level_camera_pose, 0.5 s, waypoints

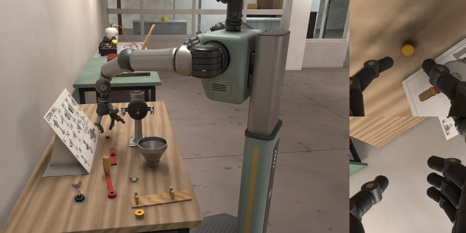R 70 281 1833, -85 51 -15, -7 -38 -92, 50, tips 0 -35 145, 23 33 146, 0 33 147, -23 33 147. L -357 641 1488, 0 100 0, -63 0 -77, 37, tips 0 28 145, 23 -103 129, 0 -26 146, -23 -102 129. Base. Camera 696, 0 36 93, 100 -1 0
R517570708415551485493462408050t500500500i500500500m500500500r500500500 L411660622500600500437500423037t500500500i500500500m500500500r500500500 B500500500

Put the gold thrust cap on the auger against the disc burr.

Ri500500501m500499500 L411669621500600500437500423025t500498500i500499500m500503500
